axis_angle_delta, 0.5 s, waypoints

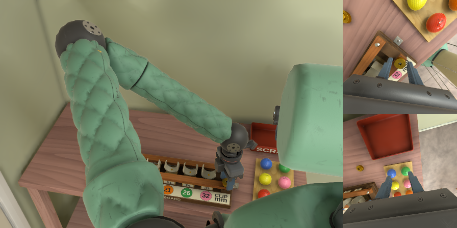R 669 -214 143, 0 0 -100, -26 -97 0, 44. L 556 4 68, 0 0 -100, -98 -22 0, 40. Base. Camera -148 223 1022, 74 -4 -67, -6 -100 -1

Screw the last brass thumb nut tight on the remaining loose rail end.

right position: 0.0 0.0 0.0
left position: 0.7 1.3 6.8; rotation: -0.13 0.03 0.99 17.7
base: 0.0 0.0 0.0
